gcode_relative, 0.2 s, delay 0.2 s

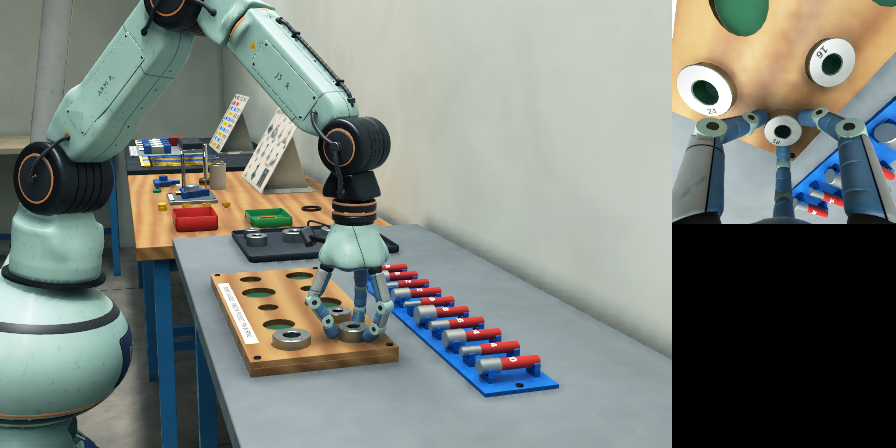R 353 -371 23, 0 0 -100, 100 1 0, 40, tips 0 -29 146, 23 13 146, -25 13 146. Base. Camera 53 -1337 380, 27 94 -20, 96 -27 0

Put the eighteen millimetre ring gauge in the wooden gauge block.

G91 G1 X4.0 Y10.3 Z14.0 A0.0 B0.0 C0.0 S55.4
M100 (thumb) 0.0 -0.4 1.0
M100 (index) 1.2 1.4 0.9
M100 (middle) -0.9 0.6 -0.1
